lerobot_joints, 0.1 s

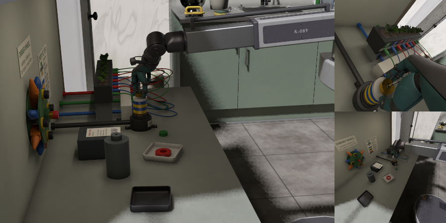R joints 7 85 211 -33 -69 69, 789 -174 942, 0 2 -100, 38 -93 -2, 39, tips 15 20 122, 23 75 123, 6 74 123, -8 31 78, -18 32 69. Torso joints 705. Camera 906 1580 1486, -12 -94 -33, -99 13 -2
{"j1.pos": 6.8, "j2.pos": 84.9, "j3.pos": 211.4, "j4.pos": -33.3, "j5.pos": -68.9, "j6.pos": 68.9, "grip.pos": 42, "thumb_x.pos": 15.1, "thumb_y.pos": 20.5, "thumb_z.pos": 122.3, "index_x.pos": 23.4, "index_y.pos": 74.6, "index_z.pos": 123.3, "middle_x.pos": 6.1, "middle_y.pos": 73.9, "middle_z.pos": 123.2, "ring_x.pos": -8.5, "ring_y.pos": 31.4, "ring_z.pos": 77.9, "little_x.pos": -17.7, "little_y.pos": 31.8, "little_z.pos": 69.1, "t1.pos": 705.2}

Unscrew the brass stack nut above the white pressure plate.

{"j1.pos": 5.0, "j2.pos": 85.1, "j3.pos": 260.7, "j4.pos": -36.9, "j5.pos": -86.0, "j6.pos": 92.7, "grip.pos": 41, "thumb_x.pos": 15.3, "thumb_y.pos": 20.5, "thumb_z.pos": 122.3, "index_x.pos": 23.7, "index_y.pos": 74.0, "index_z.pos": 122.9, "middle_x.pos": 6.1, "middle_y.pos": 73.8, "middle_z.pos": 123.2, "ring_x.pos": -8.5, "ring_y.pos": 31.0, "ring_z.pos": 76.8, "little_x.pos": -17.4, "little_y.pos": 31.9, "little_z.pos": 70.0, "t1.pos": 705.3}
